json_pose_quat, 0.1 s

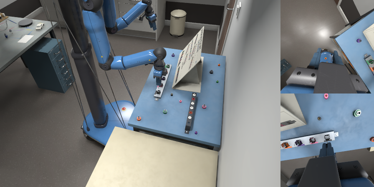R 410 -221 158, 0 0 -100, -27 -96 0, 5. L 378 378 228, 22 12 -97, 48 -88 0, 40. Base. Camera 370 -1219 1067, -6 70 -71, 100 4 -4
{"right": {"position": [0.410, -0.221, 0.158], "rotation": [0.000, 0.991, -0.136, -0.002], "gripper": 0.005}, "left": {"position": [0.378, 0.378, 0.228], "rotation": [0.031, -0.962, -0.244, -0.121], "gripper": 0.040}, "base": [0.000, 0.000, 0.000]}

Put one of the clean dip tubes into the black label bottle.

{"right": {"position": [0.411, -0.221, 0.143], "gripper": 0.000}, "left": {"position": [0.377, 0.378, 0.228]}}
